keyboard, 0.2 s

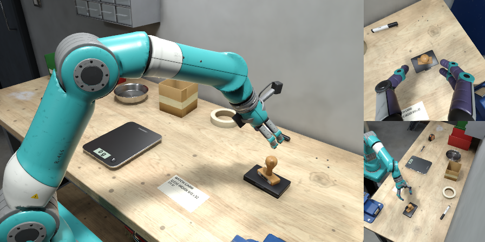R 210 385 590, 53 81 25, 42 0 -91, 58, tips 0 -37 123, 10 36 123, -10 35 123. Camera 560, 0 51 86, 100 -1 0

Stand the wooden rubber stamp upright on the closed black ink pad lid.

esc
